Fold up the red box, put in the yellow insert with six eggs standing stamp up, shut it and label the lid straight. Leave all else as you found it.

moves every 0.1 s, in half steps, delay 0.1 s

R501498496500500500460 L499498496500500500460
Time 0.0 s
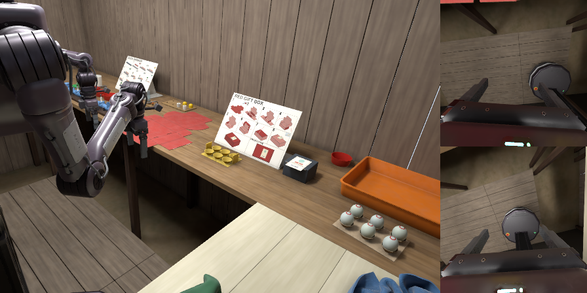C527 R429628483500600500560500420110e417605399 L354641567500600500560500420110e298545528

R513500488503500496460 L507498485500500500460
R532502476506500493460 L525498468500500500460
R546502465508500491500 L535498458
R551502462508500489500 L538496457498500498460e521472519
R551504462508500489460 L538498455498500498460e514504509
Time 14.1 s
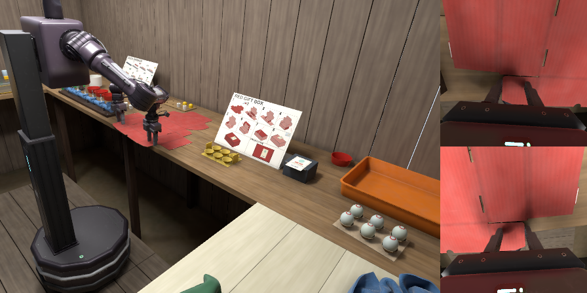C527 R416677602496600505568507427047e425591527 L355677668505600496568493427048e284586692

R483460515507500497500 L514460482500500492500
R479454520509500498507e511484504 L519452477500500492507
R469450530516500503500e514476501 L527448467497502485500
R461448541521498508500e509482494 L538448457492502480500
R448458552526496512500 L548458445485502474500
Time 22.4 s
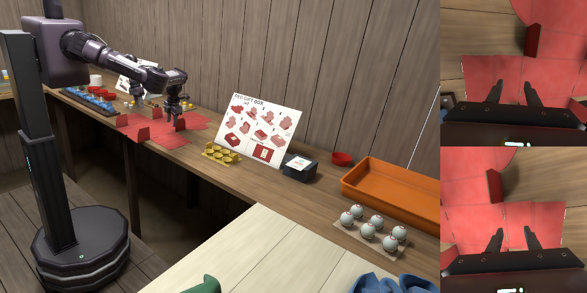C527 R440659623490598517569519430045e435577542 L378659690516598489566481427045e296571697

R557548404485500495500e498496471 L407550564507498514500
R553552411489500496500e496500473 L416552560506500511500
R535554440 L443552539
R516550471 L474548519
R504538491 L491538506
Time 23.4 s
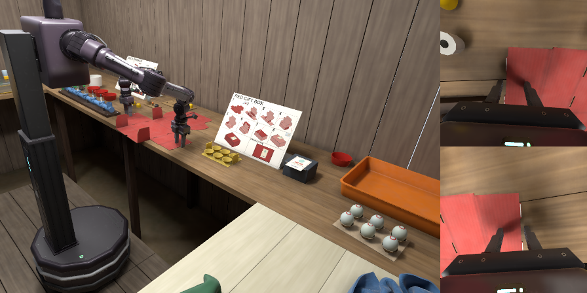C527 R453678602494600507569509428045e434578534 L357678704506600494568491427046e287575697

hold
R488502510 L507502487
R480502518 L513502476500498500500
R480500516 L513500476
R486500509
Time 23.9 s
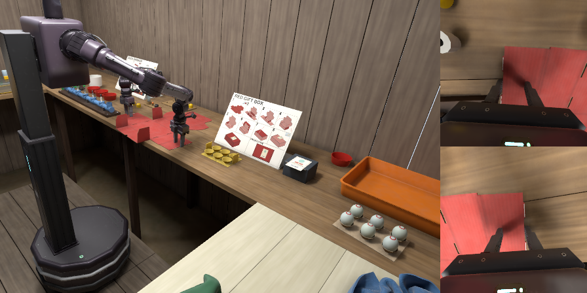C527 R452679603495600505569507428047e434579535 L358678703505600495569493428048e288576697

R488496510 L509496486
R488492510 L509490486
R487484512506498501507 L509482488497502495507
R485476511 L511478488499502494500
R485470513506500501500 L513472484
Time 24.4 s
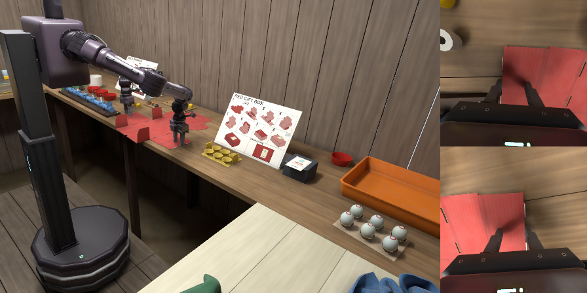C527 R452677603496600505569507428048e434578534 L357677702505600496569494428049e288575697

R482468517506500499500 L516466483500500492500e497484505
R479462522508498500500 L519462477500500492500
R476456528510498500500 L524458472500502492500
R468454534512498501500 L532454466499502487500
R461454541514498503500 L537454459497502485500
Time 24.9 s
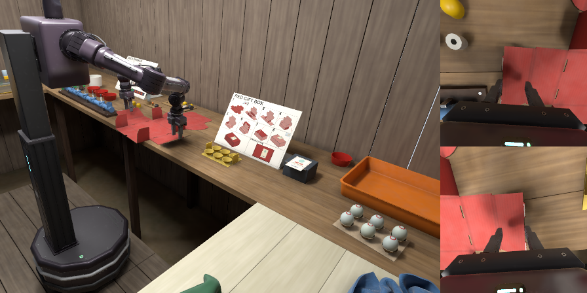C527 R449666605500600508569506428048e434575531 L360666700508600499569494427049e286571698

R453460549518500504500 L546460448495502483500
R447472556518500504500 L551470443493502482500
R445486560515498505500e501506515 L555486440493502484500
R443500560515498505500 L556500438495502487500
R445516558513498507500 L553518442492500488500
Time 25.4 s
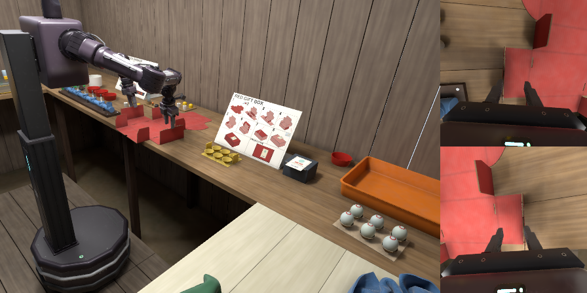C527 R436657618498598520570516430045e435574532 L372657686520598497566484427045e286570698

R450530553511498508500 L550532447492500490500
R458542544509498506500 L542542456493502492500
R464548535507498506500 L533548462495502493500e529526488
R472548525 L523548470497500495500e525522489
R480544516502500500500 L514544481e521520488
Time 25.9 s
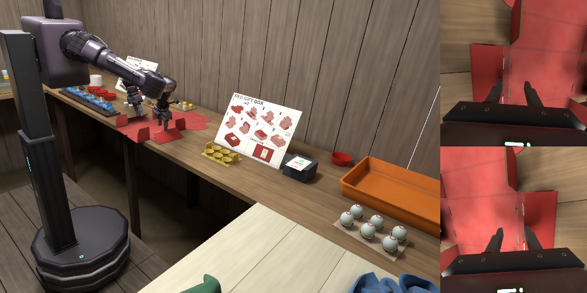C527 R425668631492596527569525433045e433582539 L384668674527596491564475427046e295577696

R488532508 L506532489
R493518503 L502518492
R496508501 L499508496
R496504499
hold
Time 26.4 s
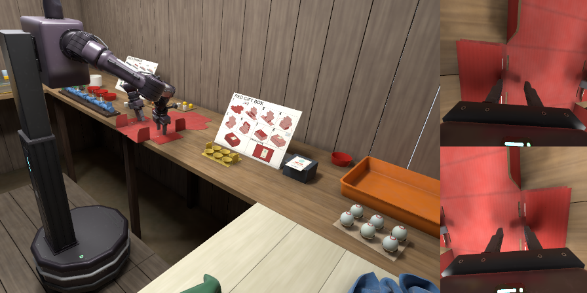C527 R423674633492596528569525433045e431585542 L386674673527596491564475427046e298581694

R498492498500500500460 L496494499498500500460
R509454486500500500460 L487454512498500500460
R524412474502500502460e518458471 L476412526498500500460
R534400462501500504500e518450463 L466400538496500499460
R542410454498500508500e513454460 L456410544494500501473
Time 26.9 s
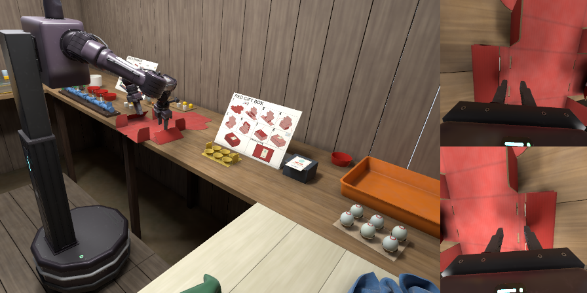C527 R427661629491595528569526433041e433581538 L382661676528596490564474428020e294577696

R559440435498500512466e506458452 L438440563489500502500
R576470420498500512500 L424470582487500503500
R579496414499500514500 L420496588487500503500
R572518419499500514500 L424518578487502501500
R548554447498500512500 L449554551487502501500
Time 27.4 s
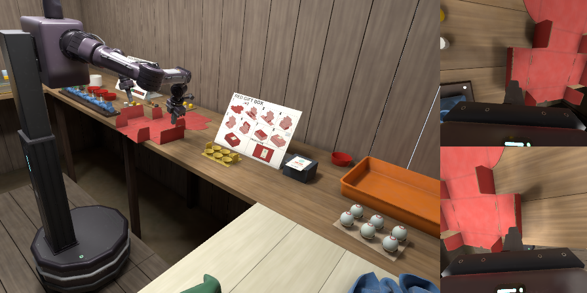C527 R446652609481594527566533432000e434570524 L364652696526595480564468431000e276567698

R519584477498498508500 L479584522491500502500e523524497
R492596509499498504500 L508598491496500501500e540538494
R474592525 L524590474e545544491
R472564525 L523564470e540534492
R478536518 L515536479
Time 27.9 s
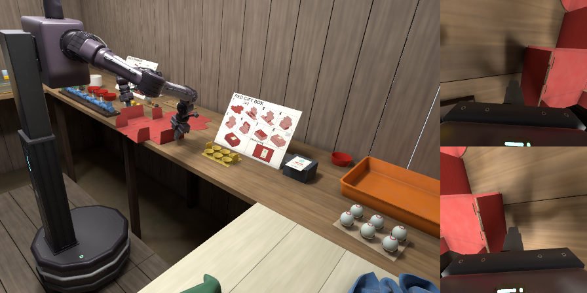C527 R447675608475593525565536433000e433578529 L363674697525593474564464432000e280574697

R488516508 L506518489
R494508501 L501508496
hold
R500500500
hold
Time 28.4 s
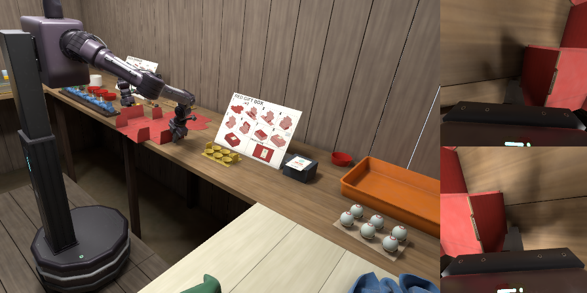C527 R445678610475593526565536433000e432580532 L364678695525593474564464432000e283577696

hold
R490498508 L507498487
R483498515 L513498478
R485494511 L510494484
R488488508 L506488489
R488478508 L506478489
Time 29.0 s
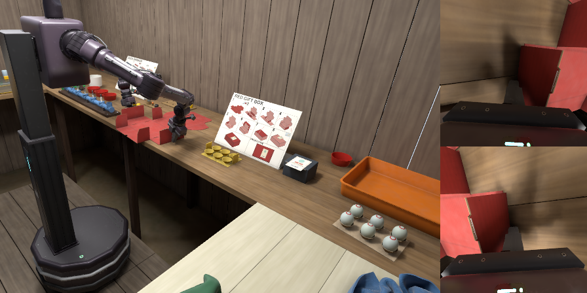C527 R444678612476594525565535432000e432581533 L366678693524594475564465432000e284578696

R488470510 L509470488
R485464511 L509464486
R485462515 L512462484
R482462517 L516462481498500500500
R480466518 L516466481
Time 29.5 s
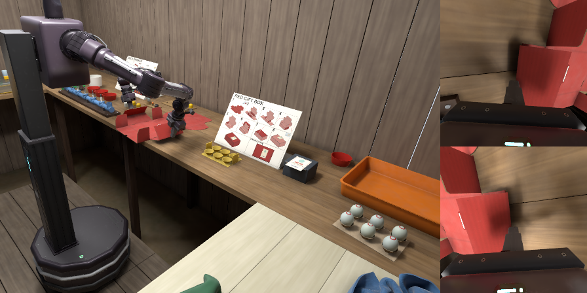C527 R442670613476594525565535432000e433578531 L367670692524594475565465432000e283575697

R485480513 L512480484498500498500
R494490499 L501488494
R513476460497500495500 L479460520
R516460422490500488530e501460447 L466426534500504498540
R486454409489500485500 L483408511506524493540e483456511
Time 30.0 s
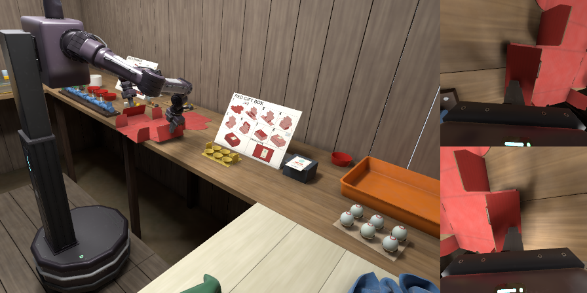C527 R441664612477594525565534432000e433576528 L368662691525593474565464432000e281572697

R444458417490500488500 L515412477513546488540
R423464431488502487500 L543442450515558485540
R417470448488502487500 L563478432515564485540
R411484487488500487500 L570498427518566483540
R406498527488500487500 L571504425518564483540
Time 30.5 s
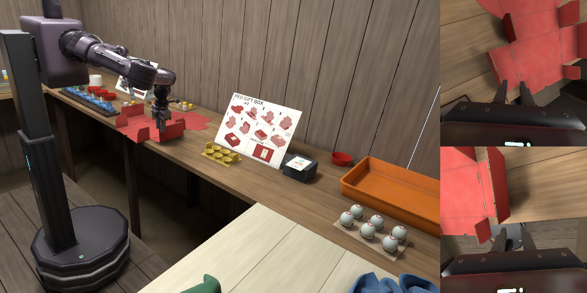C527 R427653591491598515568517429030e430565511 L374645684524593474526468409033e285566700

R407506556488500487500e533538605 L571506425516564483540e583500493
R413510564490500488500e537518634 L569506426516566481540e584496487
R432508551492500490500e527502626 L567508426518566481534e584498481
R450504534493500492500e516492599 L565516426518564483500
R474502515e505494554 L557538434516562483500
